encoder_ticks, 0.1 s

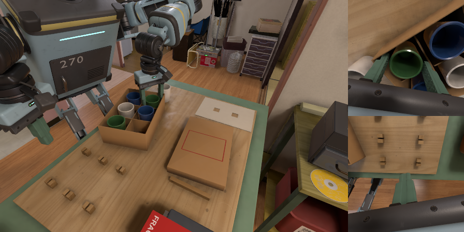R joints 150 55 -114 113 -74 85 24, 470 -280 163, 1 0 -100, 50 -87 0, 0. L joints 141 24 -114 112 103 -70 66, 442 83 83, 0 0 -100, -27 -96 0, 65. Torso joints 361. Base. Camera 873 -297 477, -49 59 -64, 75 66 4
3758,2676,756,3331,1202,3016,2317,0,3656,2326,749,3325,3219,1256,2796,65,361,0,0,2048

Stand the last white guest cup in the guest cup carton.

3758,2676,757,3331,1202,3016,2317,0,3663,2329,756,3325,3228,1247,2793,74,361,0,0,2048
